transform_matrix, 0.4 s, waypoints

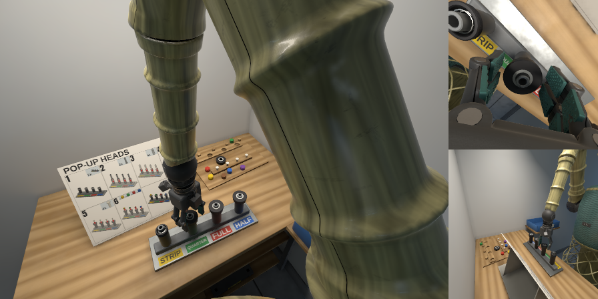R 515 -68 133, 0 0 -100, 53 -85 0, 64. Base. Camera 130 -33 712, 72 -30 -63, -38 -93 0
matrix: 0.845 0.534 0.002 0.515 0.534 -0.845 -0.001 -0.068 0.001 0.002 -1.000 0.133; gripper: 0.064
base: 0.000 0.000 0.000

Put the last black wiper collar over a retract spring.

matrix: 0.804 0.594 0.001 0.522 0.594 -0.804 -0.001 -0.074 0.000 0.001 -1.000 0.164
